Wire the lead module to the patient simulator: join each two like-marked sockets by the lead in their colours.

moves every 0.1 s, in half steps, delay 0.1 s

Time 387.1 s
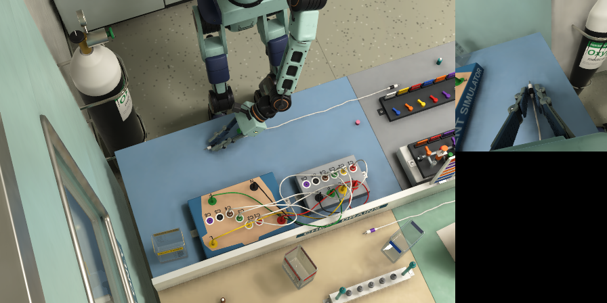C566 R477987471427564474467500594018e542866528

hold
R500510500500500497492
R502508499502500496495
R502508499502500496495
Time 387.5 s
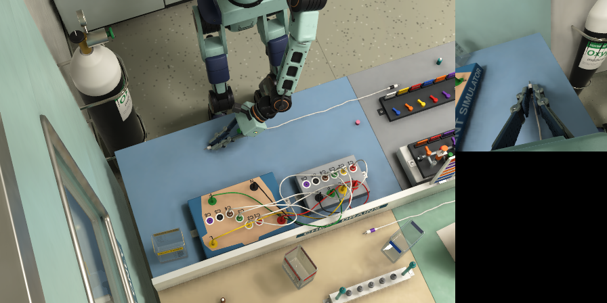C566 R477987471427563475467500595010e542866528

R502508499500500497495
hold
hold
R503504500
R504498499
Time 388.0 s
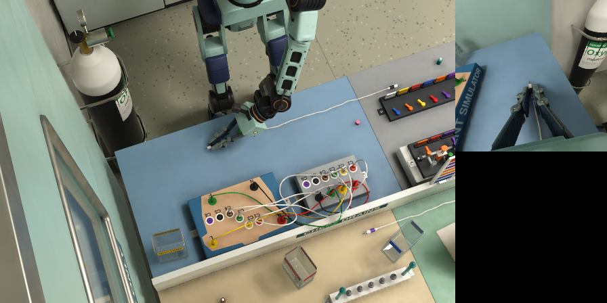C566 R477987471427564475468500595010e542865528

R506482501501500494500
R503460500499504493500
R495442497497508487500
R490430490496510480500
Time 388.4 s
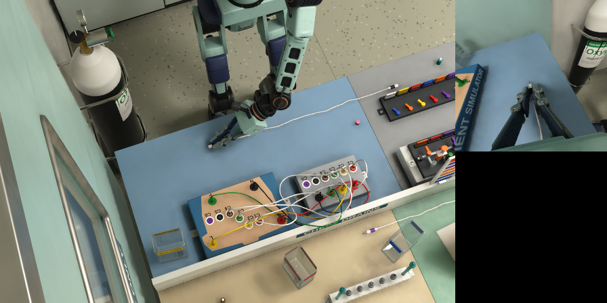C566 R478983471429566475468501595010e539860530

R479420484495512475500
R465414477494516471500
R457412470495516468500
R454412466493516467500
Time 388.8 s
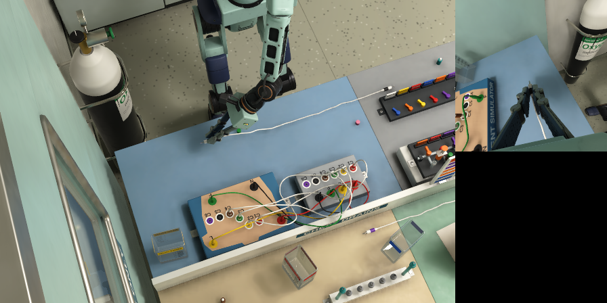C566 R472964466442579480481511597010e516841540

R454416463493518467500
R459420459493518467500
R474432449493516467500
R492446440493516467500
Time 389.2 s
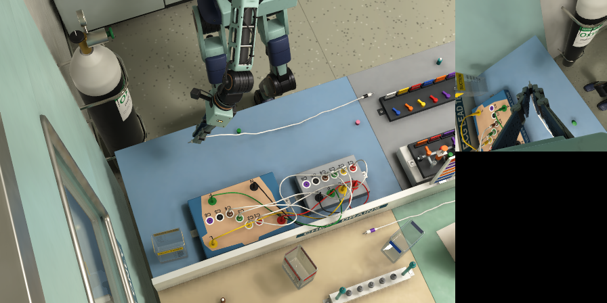C566 R463945458461590482498519598010e499836544

R511466426493516469500
R527482413492516468500
R540494407492516468500
R545498403492516468500
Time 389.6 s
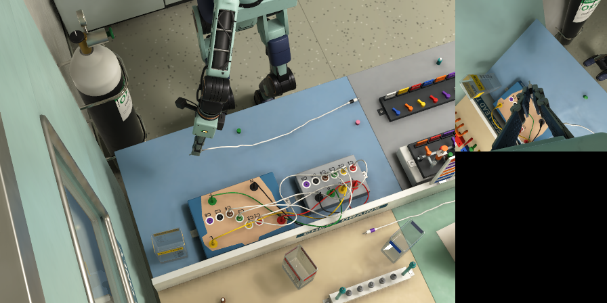C566 R466939443480596481513521597010e492841538

R550498400492518468500
R548500401492518465500
R546500402490516466500
R540502407490516466500
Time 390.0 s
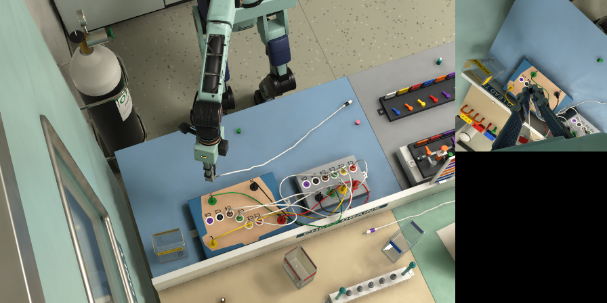C566 R477938422502598479530520593010e487858523

R528510427490518466500
R509524451490518466500
R485536479490518466500
R468548503492518468500
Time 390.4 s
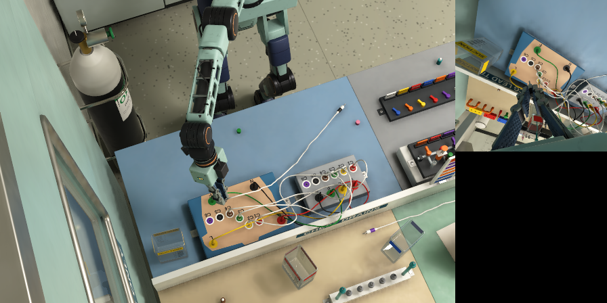C566 R482942406525592471548514586010e479879514

R464560519492516468500
R469570523493514469500
R482574512494514474500
R494572502496512480500
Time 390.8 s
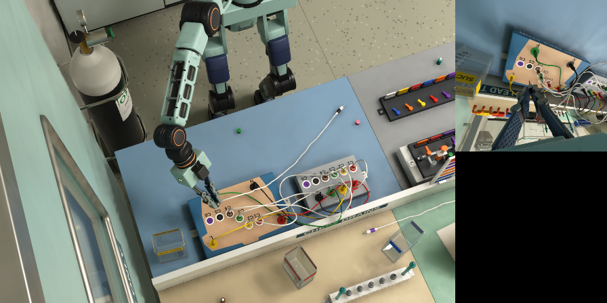C566 R476953409541583463560506580010e468877519

R506558495497508484500
R509546492498504491500
R508530494499502496500
R505514496
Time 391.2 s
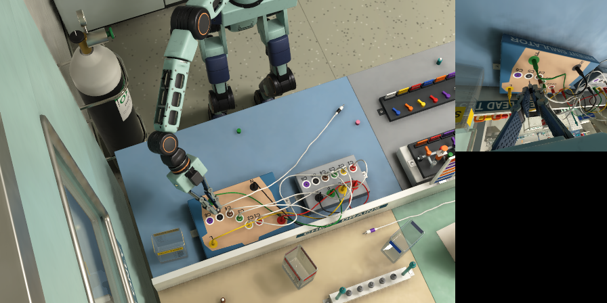C566 R476967408549577458565500576010e462885518

R502504499
hold
hold
R500500500
R500502500
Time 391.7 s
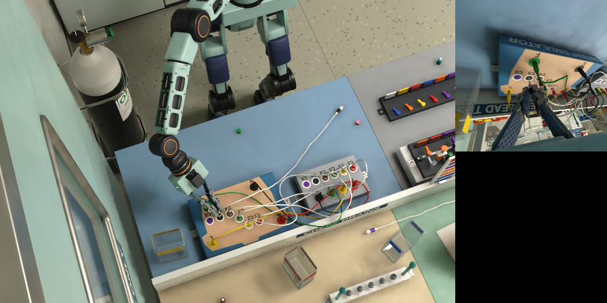C566 R477969408549577458566500576010e462885518

R500506500502500499500
R502508499503500497500
R502512499
R502514499
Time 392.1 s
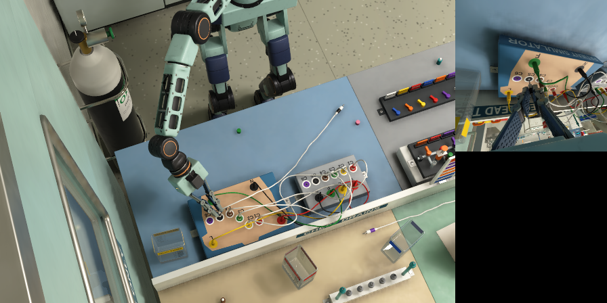C566 R477970408550577459565498576010e462888517

R500512500
R500510500
R500508500
hold
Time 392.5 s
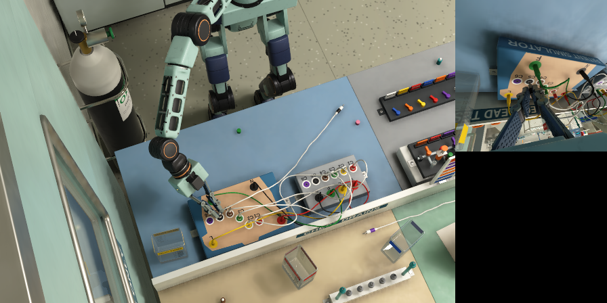C566 R477972408550576459565498576010e462889517

hold
R500514500
R500526500
R500538500
R500548500
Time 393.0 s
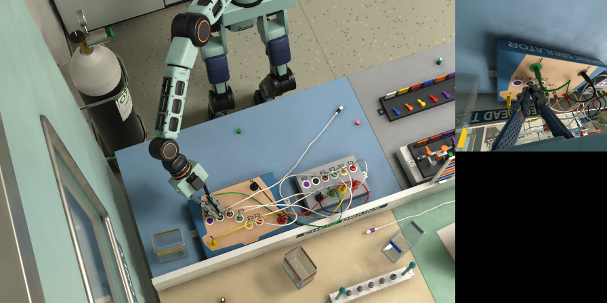C566 R477974408550576458565498576010e461891517

R500542500503500500500
R500540500
R500526500
R500510500
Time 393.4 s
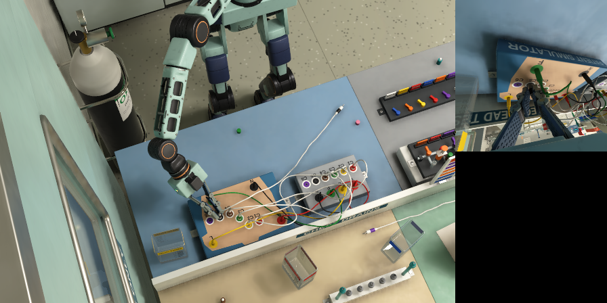C566 R477975408551574457565498576010e461892517

R500502500
R500496500
R500494500
hold
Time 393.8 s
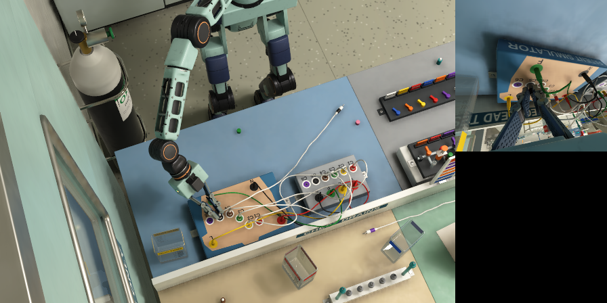C566 R477974408550576459565497576010e462891517

hold
R500494500500500500510
R500494500500500500509
hold
hold
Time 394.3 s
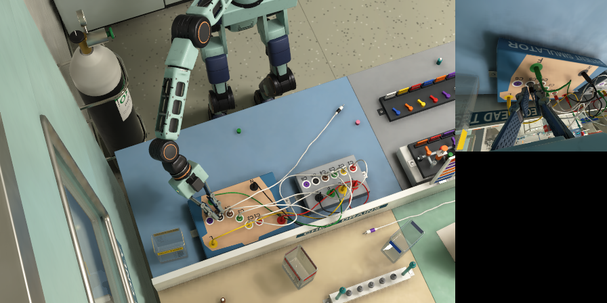C566 R477973408550576459565498576019e462890517

hold
hold
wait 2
R498496504
R495490507
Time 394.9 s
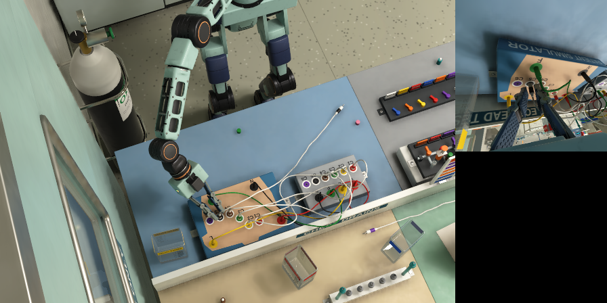C566 R477974408550577459565497576019e462890517

R488476510503504500500
R486464514507506499509
R487446521511508501500
R493438529517510502500
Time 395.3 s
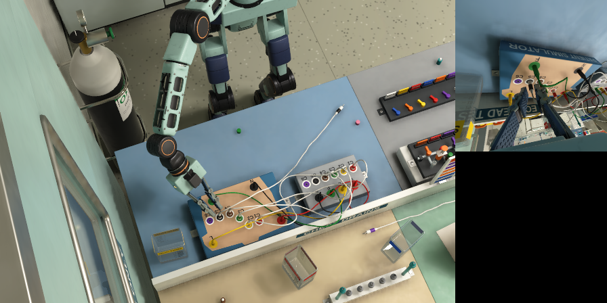C566 R475968410549577460567496574020e461885518

R510428534523514502500
R523430538528518503500
R543438543531520503500
R558454548531520503500
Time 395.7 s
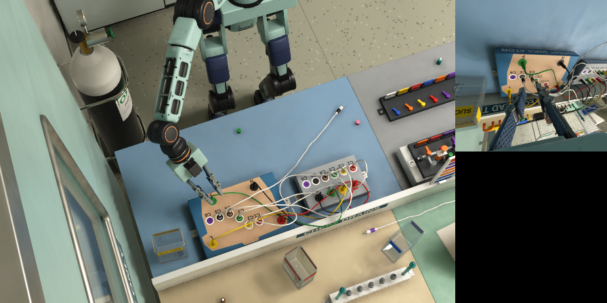C566 R476954417544584468575486565028e467872522

R571472555531520503500
R577486559531520503500
R582494562531520503500
R585498562530520501500
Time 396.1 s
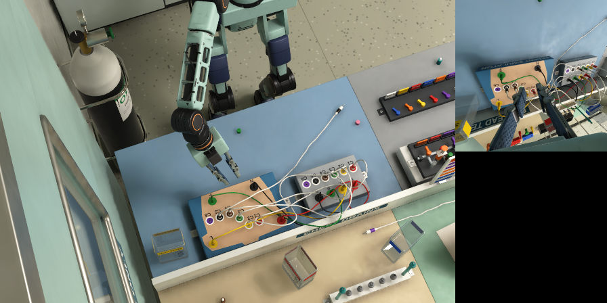C566 R491947429538591481584475547028e479859525

R583500564530520501500
R585500565531520503500
R583500564531520503500
R585500565531520503500
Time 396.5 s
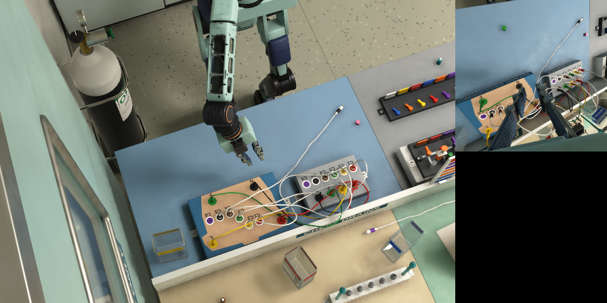C566 R511946445534594498591468524028e493850529

R585500565531520500500
R585500562531520500500
R583500564531520503500
R585500565531520503500
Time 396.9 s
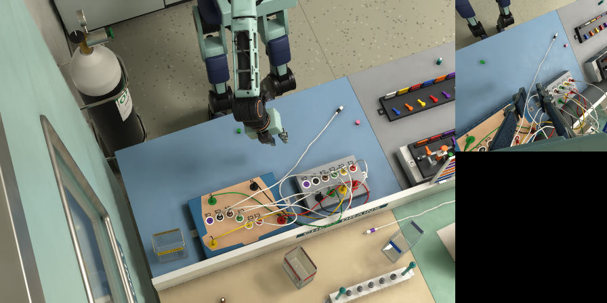C566 R530946459533593515594466502028e502848530

R585500565530520501500
R583500564530520501500
R583500564530520501500
R583500564530520501500
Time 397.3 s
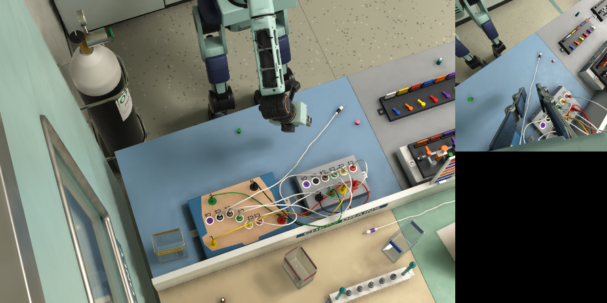C566 R548946473534589530594471480028e510848531

R582504562530520501500
R580510559530520501500
R572524552530520501500
R565538548530520501500
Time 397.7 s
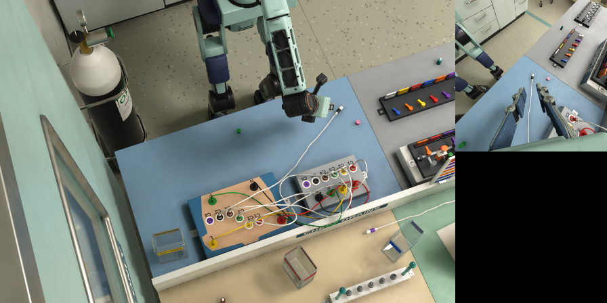C566 R564947485538582542590478463028e515849530

R553556539530520501500
R542570533528520500500
R530578524524518501500
R521576516521516501500
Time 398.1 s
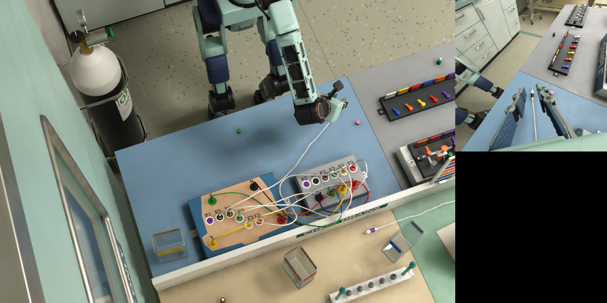C566 R576959495544572554583490446028e519858524

R515564511517512502500
R507552505511510501500
R504534502506506501500
R500520500
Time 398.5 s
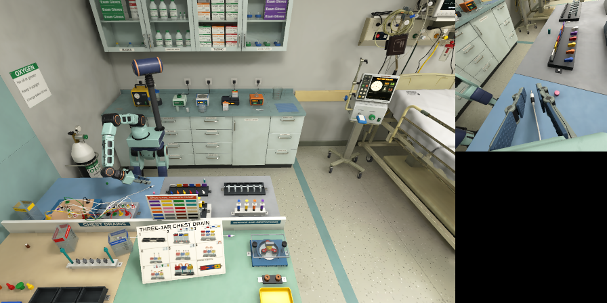C536 R353782546565565541554500416028e303678582

hold
R500502500500500500500
R500500500
hold
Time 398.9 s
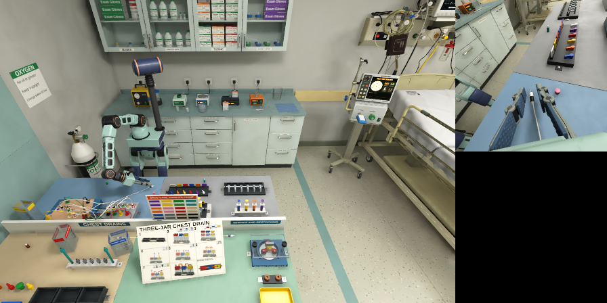C536 R353784546565564541553500415028e303679582

R500500500500500500490
R497508501
R495518504500502500500
R492530505
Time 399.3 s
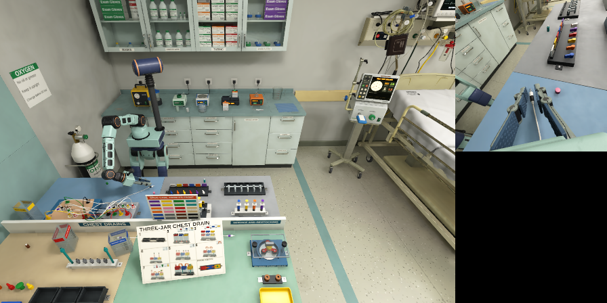C536 R353786547565564541553500415018e303680582

R492538505500502500500
R495536504
R498532503
R499522502
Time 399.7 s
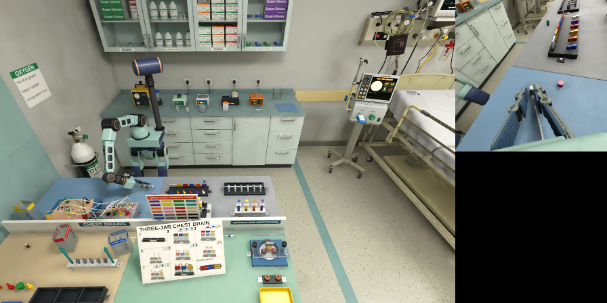C536 R352794548565564540552500415018e302685580

R500514500
R500508500
hold
R500508500499500502491
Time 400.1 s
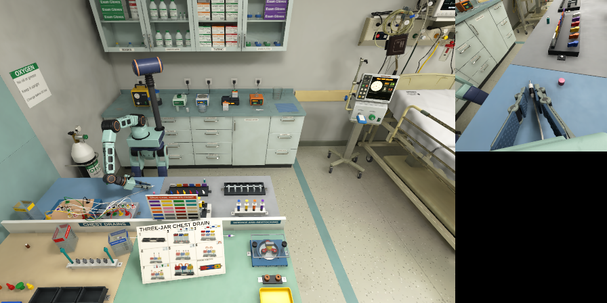C536 R352795548566564540552500415018e302686579

R500508500499500502491
R501508498499500502491
R502506497499500502489
hold
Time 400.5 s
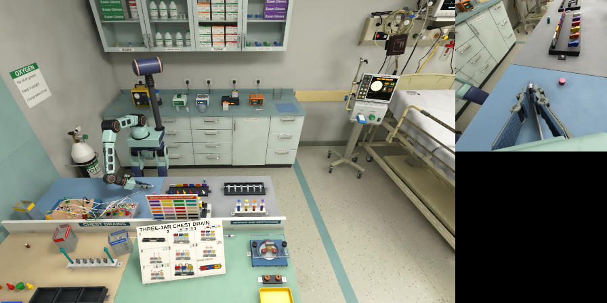C536 R352795548565564541552500415010e302686579

hold
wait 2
R499502497
R498494496
R497478493496500502500
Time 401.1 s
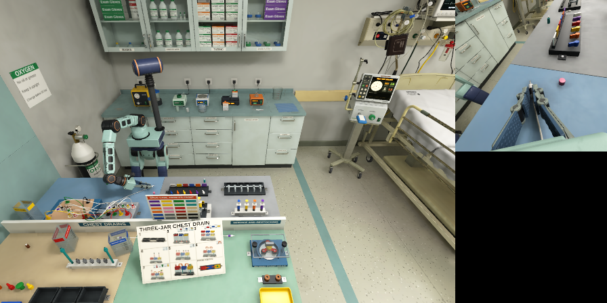C536 R352795548565564540552500415010e302685580

R495460492493496503500
R491442487489492507500
R488428478484490511500
R487416468478488512500
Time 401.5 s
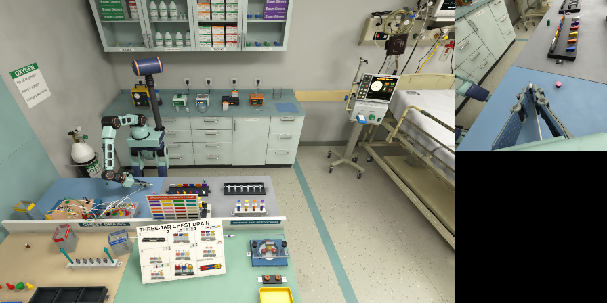C536 R350785545561570538555496417010e304675584

R486412458474484514500
R484408447472482515500
R483408444470482517500
R484406443470484517500
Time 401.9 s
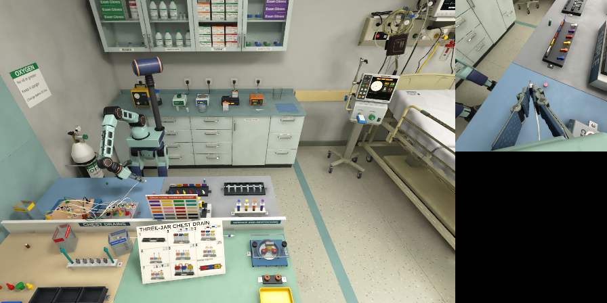C536 R347765535549582529566487426010e309663592

R484406443470484517500
R484408443470484517500
R484408443470484517500
R484410443472482515500
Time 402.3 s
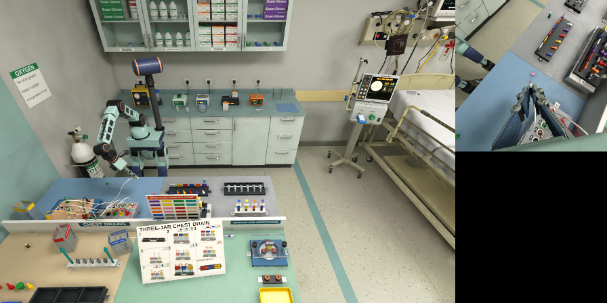C536 R343747524536592516575481437010e312657597

R484410443472482515500
R482408442470484517500
R484408443470484517500
R484408443470484517500
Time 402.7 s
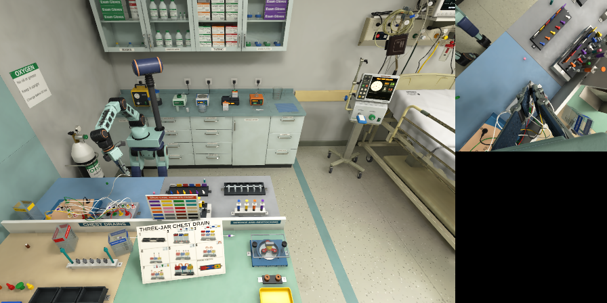C536 R340727511524597499585478452010e315655600

R483414444470484517500
R480430445470484517500
R475450449469482516500
R469488455469482516500
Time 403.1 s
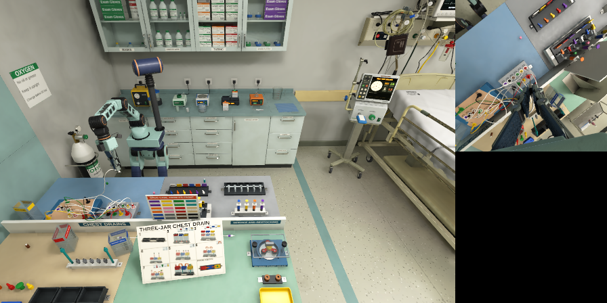C536 R335707498512597477594481470010e317654600

R462520459469484516500
R456554465470484517500
R451578469470484517500
R449592472470484517500
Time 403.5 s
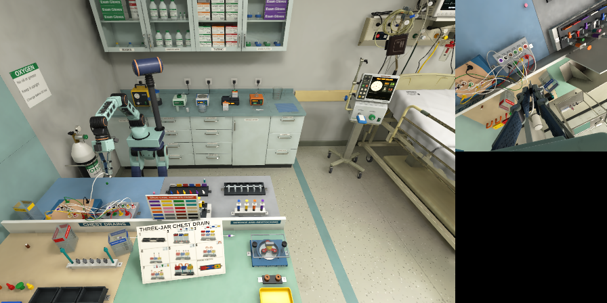C536 R328711490506591459598487484010e316649606

R448594477472484515500
R452592482475488513500
R458590492482490510500
R465590511489492507500
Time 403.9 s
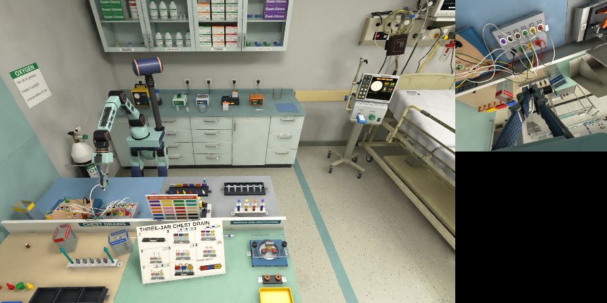C536 R317730484502581441600496497010e312647609

R474582531493496503500
R486576553
R494574565
R498576563
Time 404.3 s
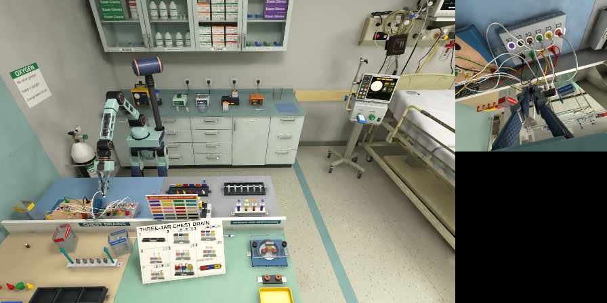C536 R312748490501577436600499502010e309647608

R499578547
R500578526502500501500
R500574507
R500560496
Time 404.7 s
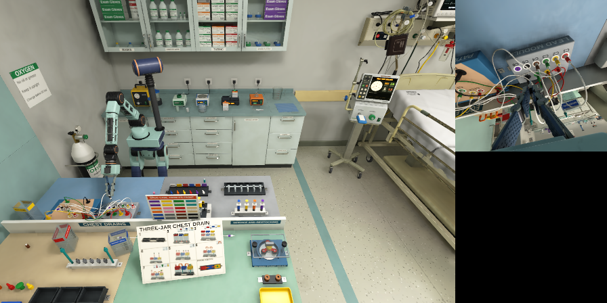C536 R311765500501577436600500501010e309649606

R500546488
R500528488
R502516494
R501506498
